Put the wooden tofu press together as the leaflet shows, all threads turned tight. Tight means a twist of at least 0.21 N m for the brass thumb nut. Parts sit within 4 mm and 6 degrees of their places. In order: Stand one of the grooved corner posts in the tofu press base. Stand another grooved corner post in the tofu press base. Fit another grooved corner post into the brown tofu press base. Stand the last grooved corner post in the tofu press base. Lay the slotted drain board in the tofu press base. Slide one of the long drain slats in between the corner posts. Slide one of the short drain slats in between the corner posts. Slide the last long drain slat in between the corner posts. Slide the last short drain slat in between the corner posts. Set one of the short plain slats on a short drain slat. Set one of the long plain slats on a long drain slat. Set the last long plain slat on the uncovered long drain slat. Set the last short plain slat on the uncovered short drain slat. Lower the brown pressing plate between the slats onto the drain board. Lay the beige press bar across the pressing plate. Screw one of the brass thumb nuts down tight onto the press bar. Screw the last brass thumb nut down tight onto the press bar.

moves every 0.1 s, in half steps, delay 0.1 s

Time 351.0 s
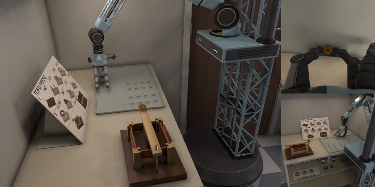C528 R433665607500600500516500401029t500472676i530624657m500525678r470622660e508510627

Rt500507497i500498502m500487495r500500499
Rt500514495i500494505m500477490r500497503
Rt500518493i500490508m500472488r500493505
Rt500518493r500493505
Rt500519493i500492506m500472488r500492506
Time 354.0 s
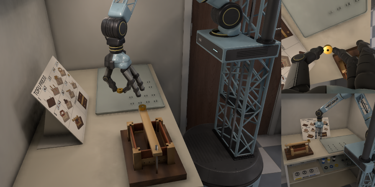C528 R472630503500600500597500476026t500474675i530596676m500523677r470598676e520492583

R540482398498468500500
R536484399498468500500
R538484400500468500500
R538486398500468500500
R539484396500468502500
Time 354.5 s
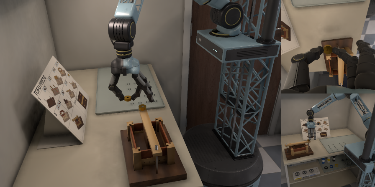C528 R483626476501600500600499506026t500474675i530596676m500523677r470598676e519497568

R538486398498468502500e497532440
R538488398498470500500e499536440
R538488400500470500500e502538435
R540488398500468502500
R541486396498468502500
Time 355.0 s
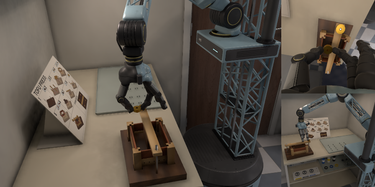C528 R493623448500600500594500535026t500474675i530596676m500523677r470598676e519507551

R538486398498470500500
R538486400500470500500
R540486398500468502500
R538486400498470502500
R534488411498474502500
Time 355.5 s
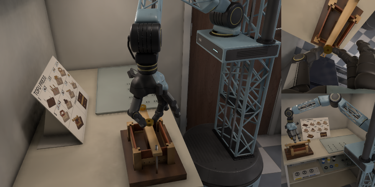C528 R503619421500600500580500560026t500474675i530596676m500523677r470598676e525519530

R528494426498478500500
R521498449500484500500
R510500472500492502500
R504500489498496502500
R500500498
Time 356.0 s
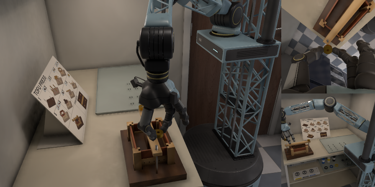C528 R508619409500600500572500570026t500474675i530596676m500523677r470598676e530526520

hold
hold
hold
hold
hold
R498510502
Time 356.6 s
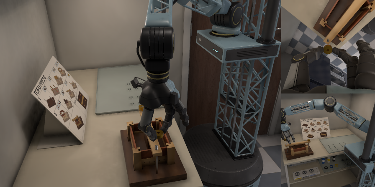C528 R508619409500600500572500570026t500474675i530596676m500523677r470598676e530525520

R495520505502500500500
R492530509502500498500
R492534509502500498500
R494532507
R499526504e490518498
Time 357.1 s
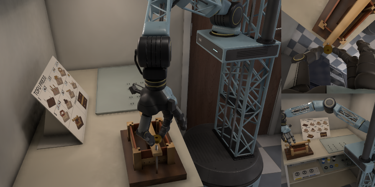C528 R506626410501600501572498570026t500474675i530596676m500523677r470598676e529529519

R500520502
R500518502
R500516500
R500514500
hold
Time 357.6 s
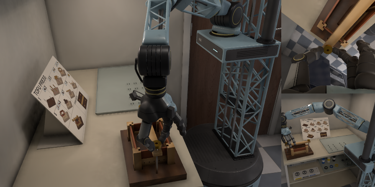C528 R506631410501600501572498570026t500474675i530596676m500523677r470598676e528532519

hold
R500500500
hold
R500500500500502500500
R500500500500518500500
R500500500500540500500
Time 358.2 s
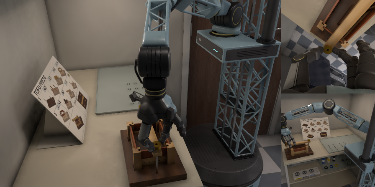C528 R506632410501600501575498566026t500474675i530596676m500523677r470598676e528532519

R500500500500562500500
R500500500500578500500
R500500500500586500500
R500500500500586500500
R498500500500586500500
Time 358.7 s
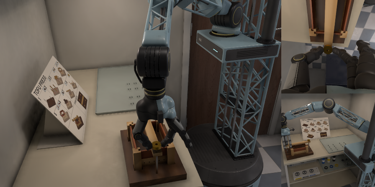C528 R506632410502600501600498502026t500474675i530596676m500523677r470598676e531528517

R498500500500586500500e511490494
R500500500500588500500
R500500500500588500500
R498500500500586500500
R498500500500586500500
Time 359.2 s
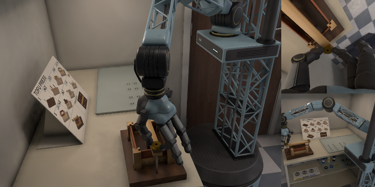C528 R506632410501600499571499429026t500474675i530596676m500523677r470598676e535524516

R500500500500588500500
R500500500500588500500
R500500500498588500500
R498502500498588500500
R498500500500590500500e519490490
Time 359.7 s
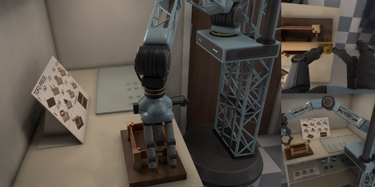C528 R506632410501600498497498400026t500474675i530596676m500522677r470598676e541520513

R500502500500592500500
R500502500500592500500
R500502500500590500500
R498502500500590500500
R500502500500592500500
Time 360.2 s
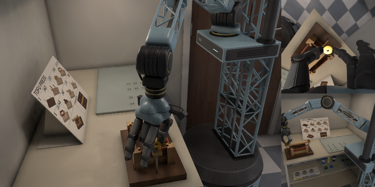C528 R506632411499600499423499436026t500474675i530596676m500522677r470598676e548517510

R500502500500592500500
R500502500500590500500
R500502500500590500500
R500504500500592500500
R500504500500592500500
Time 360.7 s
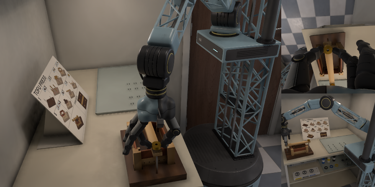C528 R506632411499600500401499516026t500474675i530596676m500522677r470598676e555516505

R500504500500592500500
R500504498500590500500
R500504498502590500500e522510484
R500504498502592500500
R500504498500592500500
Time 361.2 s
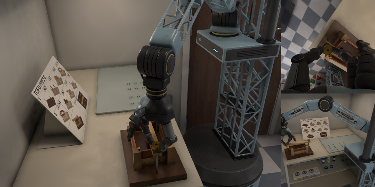C528 R506632411499600501447498585026t500474675i530596676m500523677r470598676e562517501

R500504498500590500500
R500504498500590500500
R500504498500582500500
R500504498500566500500
R498504500500544500500
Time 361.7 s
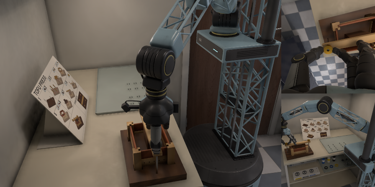C528 R506632410500600502521498598026t500474675i530596676m500523677r470598676e567519498

hold
R500504500500504500500
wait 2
Rt500510497m500484495
R500502498t500501500m500498500
Rt500499500m500501500
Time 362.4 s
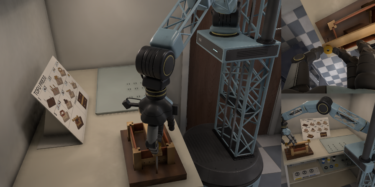C528 R506632410500600502530498595026t500474675i530596676m500523678r470598676e568519497

R500502500500496500500
R500502502500478500500t500499500
R500502502500458500500t500498500m500500499
R500500500500436500500t500495500m500503500
R500498502500418500500
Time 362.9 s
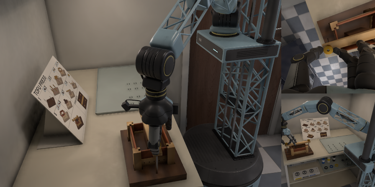C528 R506632410500600502509498600031t500472675i530596676m500526678r470598676e566519498

R500496502498410500500t500498500
R500496502498410500500t500499500i500512494m500502500r500511494
R498498502500410500500t500499500i500517490m500502500r500516490
R500500500500410500500i500520487r500516490
R500500502500410498500i500516488r500514490
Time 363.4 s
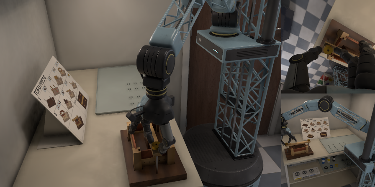C528 R506632410499600501432499574038t500468675i530608670m500529678r470609669e560517502

R500498502500410498500i500512490m500501500r500513490
R498498502500410500500i500508493e465502519
R500498500500410500500r500506495
R500498502500410498500
R500498500500410498500
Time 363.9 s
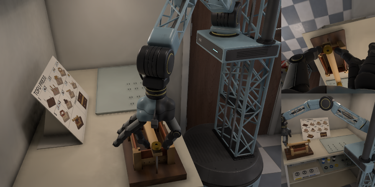C528 R506631410499600500400499499039t500468675i530624658m500530678r470624658e552517507

R500498500500410498500
R500498502500410500500
R500498500500410500500
R500500500500410500500
R500500500500410500500
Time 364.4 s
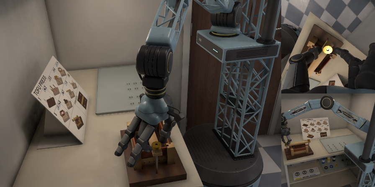C528 R506631410500600500435500424040t500468675i530624657m500531678r470625657e546519510

R500500502500410500500
R502500500500410500500
R500500500500410500500
R502500500500410500500
R500498502500410500500
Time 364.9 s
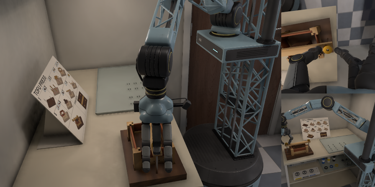C528 R506631410500600500513500401040t500468675i530624657m500531678r470625657e540521513

R502498502500410500500
R500500502500410500500
R500500500500410500500e474516515
R500500500500410500500
R500500502500410500500
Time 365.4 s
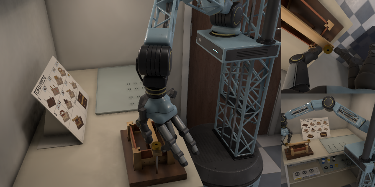C528 R506631410500600500583500444040t500468675i530624657m500531678r470625657e534525517

R502500502500412500500
R500500500500414500500
R500500500500414500500
R500498500500414500500
R500498502500414500500
